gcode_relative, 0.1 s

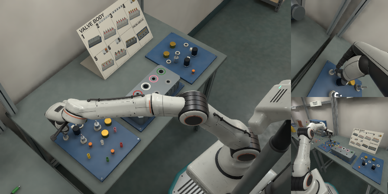R 620 544 74, 0 0 -100, 98 20 0, 0, tips 21 55 176, 23 78 178, 9 62 94, -14 58 84, -30 58 76. Base. Camera -111 679 1224, 45 -38 -81, -64 -77 0

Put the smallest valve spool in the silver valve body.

G91 G1 X-0.4 Y-0.6 Z6.7
M100 (middle) 0.1 1.3 -2.5
M100 (ring) -0.9 0.6 -1.5
M100 (little) -0.5 1.1 -3.0
